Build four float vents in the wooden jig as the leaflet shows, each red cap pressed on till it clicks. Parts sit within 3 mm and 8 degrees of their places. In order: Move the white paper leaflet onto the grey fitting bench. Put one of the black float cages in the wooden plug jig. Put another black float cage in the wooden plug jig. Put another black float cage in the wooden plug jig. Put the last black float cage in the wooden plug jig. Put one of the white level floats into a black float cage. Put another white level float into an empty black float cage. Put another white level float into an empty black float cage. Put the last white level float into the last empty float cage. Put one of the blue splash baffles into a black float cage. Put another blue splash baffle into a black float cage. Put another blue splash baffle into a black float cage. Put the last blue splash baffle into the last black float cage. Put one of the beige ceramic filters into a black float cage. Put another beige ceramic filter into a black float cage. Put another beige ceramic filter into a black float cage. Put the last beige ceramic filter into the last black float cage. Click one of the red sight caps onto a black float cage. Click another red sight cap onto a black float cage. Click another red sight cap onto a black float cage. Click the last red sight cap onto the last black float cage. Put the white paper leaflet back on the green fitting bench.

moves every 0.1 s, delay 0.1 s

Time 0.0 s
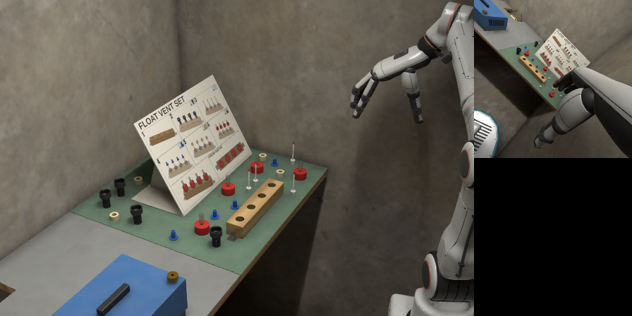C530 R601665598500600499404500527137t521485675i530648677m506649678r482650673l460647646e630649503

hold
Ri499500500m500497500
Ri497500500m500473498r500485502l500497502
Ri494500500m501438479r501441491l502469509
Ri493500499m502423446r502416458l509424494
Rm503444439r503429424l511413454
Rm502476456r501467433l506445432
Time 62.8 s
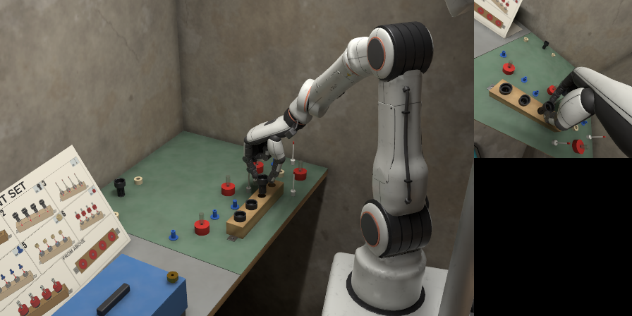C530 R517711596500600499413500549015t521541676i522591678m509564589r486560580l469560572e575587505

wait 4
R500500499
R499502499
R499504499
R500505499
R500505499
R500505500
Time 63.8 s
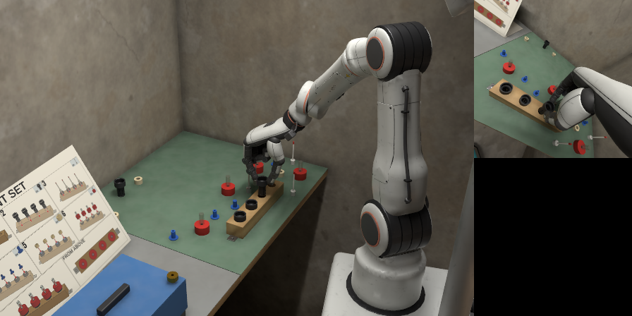C530 R517713596500600499413500549015t521541676i522591678m509564589r486560580l469560572e575588506

R500505500
R500505499
R500505499
R500505499t502509498r499501499
R500505499
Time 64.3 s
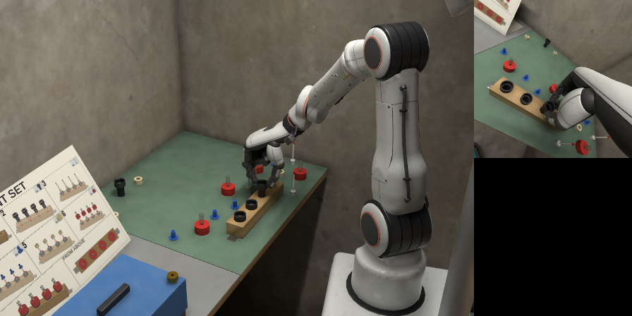C530 R517716596500600499413500549015t521541676i522591678m509564589r486560580l469560572e574588508

R500505499
R500505499
R501505500
R501505500
R500505499
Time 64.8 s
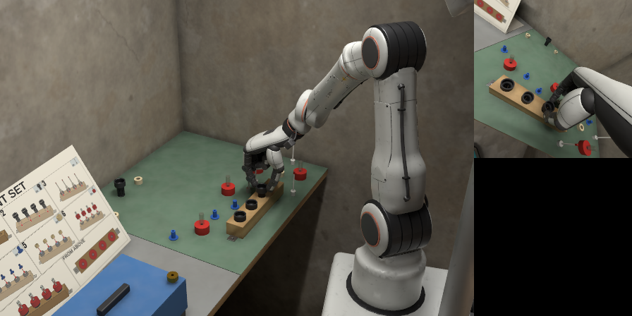C530 R517719596500600499413500549015t522541676i522591678m509564589r485561579l469560572e574589510

R500505499
R500505499
R500504500t500505499i500496499
R500504500t499500500i500499500
R500504499t500499500i500501500
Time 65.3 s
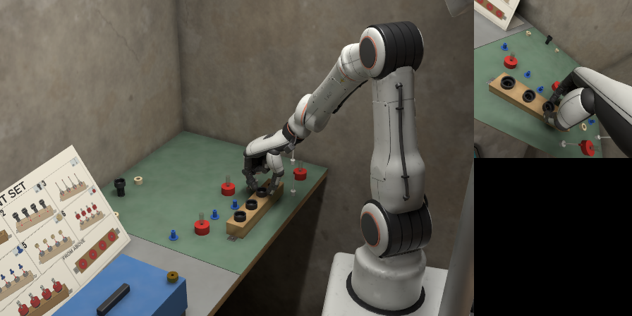C530 R517722596500600499413500549016t522541676i522592678m509564589r485561579l469560572e573589512

Rt500498500i500502500
Rt500498500i500502500
Rt500497500i500503500
Rt500494500i500506500m500499506r500498505l501497503
Rm500499508l500498504
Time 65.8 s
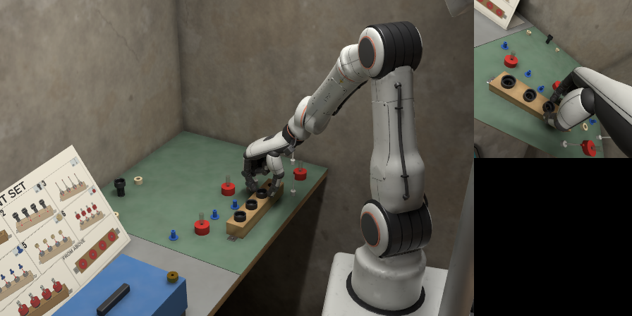C530 R517723596500600499413500549020t522538677i522595678m509564589r485561579l469560572e573589512

Ri500504500m500501510r500498510l501497508
Rt500498500m500500509r500499507l501499505
R500494500m500500503r500500505
R499486500m499500503r500500503l500500502
R488481501m499500503r500500503l500500502
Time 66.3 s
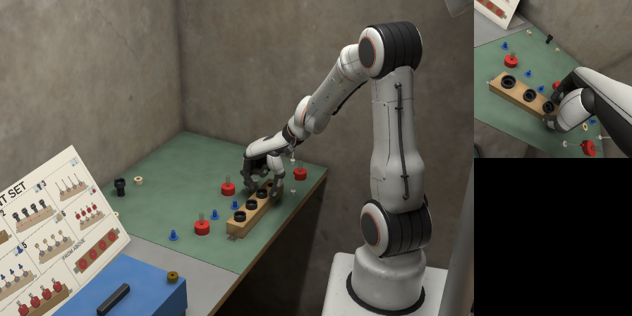C530 R517722596500600499413500548028t522533676i522600678m509563601r486558590l469556580e573589511

R472484503r500500503l500500502
R459488505r500499502l501500502
R451492506m500499502r500499502
R448494507l501499502
R446494508
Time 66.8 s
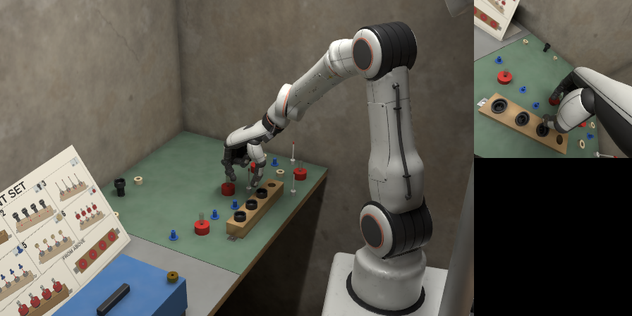C530 R498715599501600499413501549028t522532677i522601678m509562604r486557594l469556583e567591514

R446494507
R447495507
R446496507
R446496507
R447497507
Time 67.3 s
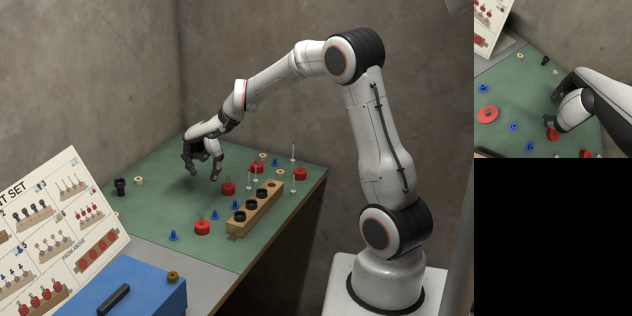C530 R471713603501600499413502548028t522532677i522601678m509561605r486557594l470555584e556596521

R447497507
R447497507
R447498507
R446499507
R447500507
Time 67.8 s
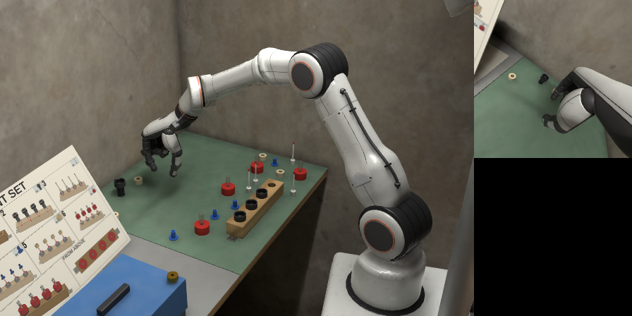C530 R439712608502600499413502548028t522532677i522601678m509561605r486557594l470555584e537610531

R448500507
R450502507
R458506506
R472510503
R486509502
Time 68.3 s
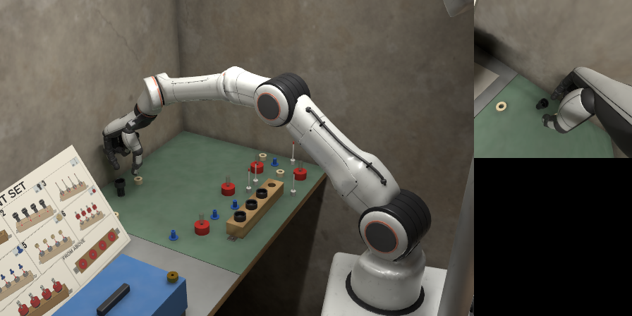C530 R414714611502600499413502549028t522532677i522601678m509561605r486557594l470555584e523627536

hold
hold
hold
R501499500
hold
